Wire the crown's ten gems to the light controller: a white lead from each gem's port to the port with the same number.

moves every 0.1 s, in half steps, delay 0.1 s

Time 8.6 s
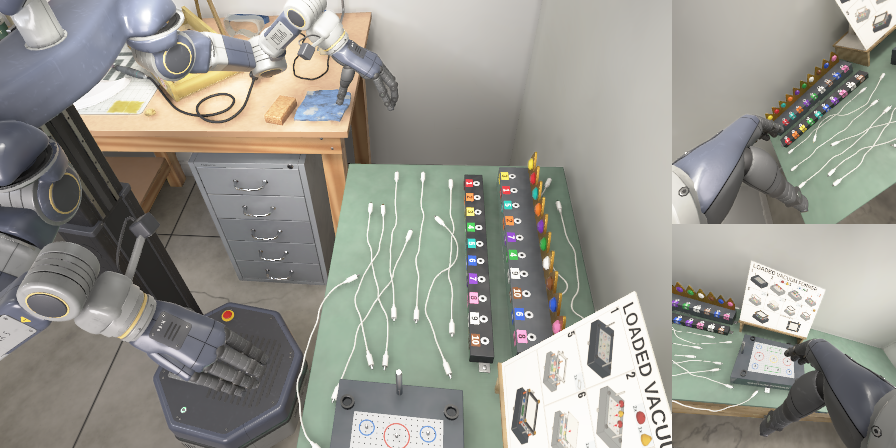C548 R444655334511597523590500456096t515488623i521606624m504606625r487607622l472604602e348647322 L499666486500600500404500528096t515512623i521394624m504394625r487393622l472396602e438664543

L490486522490494502500
L482472542482488503500
L476464555476484504500
L475462560474482505500
L477466553476484504500e471502518
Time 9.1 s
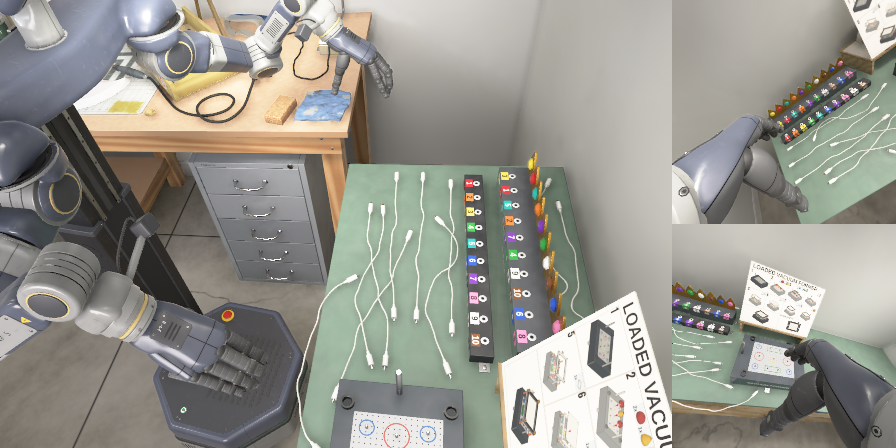C548 R444655334511597523590500456096t515488623i521606624m504606625r487607622l472604602e348647322 L496660495498599486402500518096t515512623i521394624m504394625r487393622l472396602e432666546

L482472542482488503500e472492524
R498500500 L489482527490492502500e480486522
Le488486514
hold
hold
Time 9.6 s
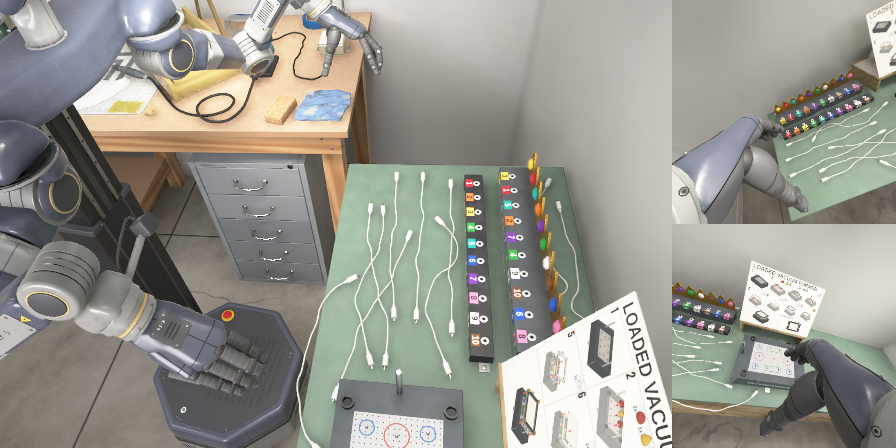C548 R444655334511597523590500456096t515488623i521606624m504606625r487607622l472604602e348647322 L493655502497597475401500510096t515512623i521394624m504394625r487393622l472396602e427663551

hold
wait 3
L496498503
hold
L496498501
hold
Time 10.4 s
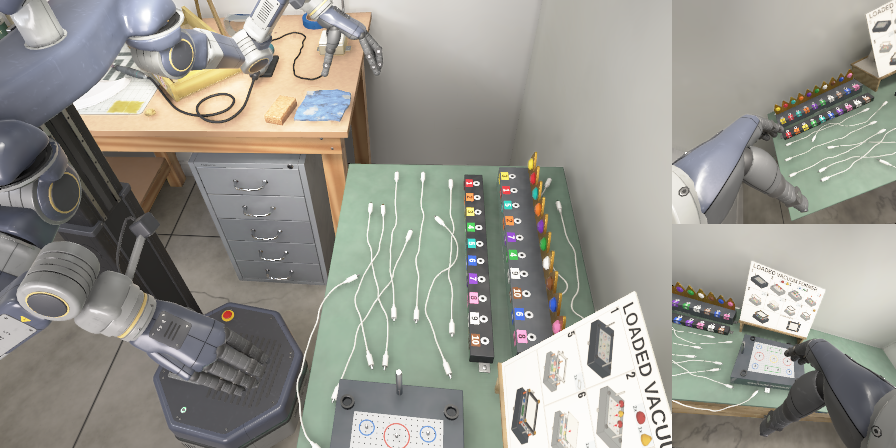C548 R444655334511597523590500456096t515488623i521606624m504606625r487607622l472604602e348647322 L492655502497597475401500510096t515512623i521394624m504394625r487393622l472396602e427663551

hold
B501501500
B507505504
B517514510
B529523517
B538531521
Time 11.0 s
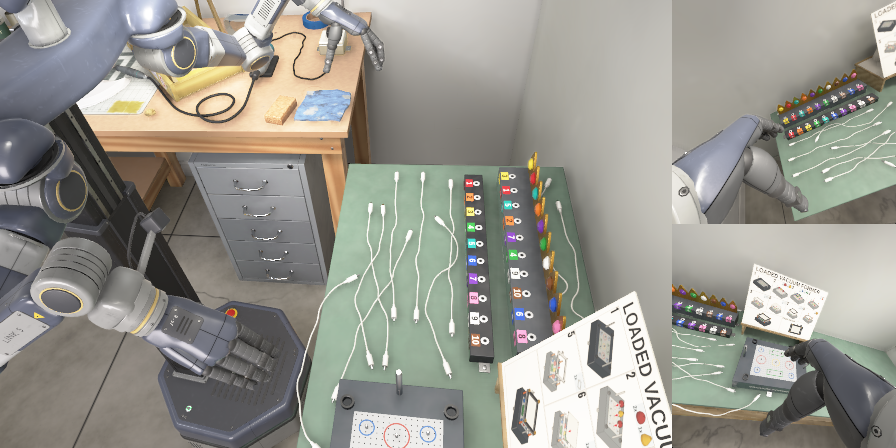C548 R453655338512596524591499459096t515488623i521606624m504606625r487607622l472604602e360647325 L497654508499597475400501508096t515512623i521394624m504394625r487393622l472396602e432663556

B543535524
B544536525
B540532523
B533526519
B522518513
